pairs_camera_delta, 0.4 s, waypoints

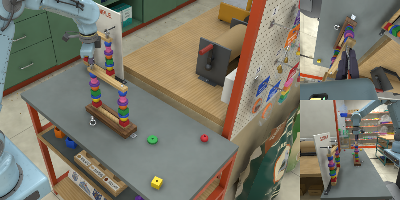R -228 -158 1251, -1 76 65, 1 -65 76, 5. Camera 963, 2 -76 -65

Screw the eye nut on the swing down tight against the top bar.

position x=+2 y=+1 z=+0 rotation rx=-0.6 ry=+36.7 rz=+32.1 grip=-5
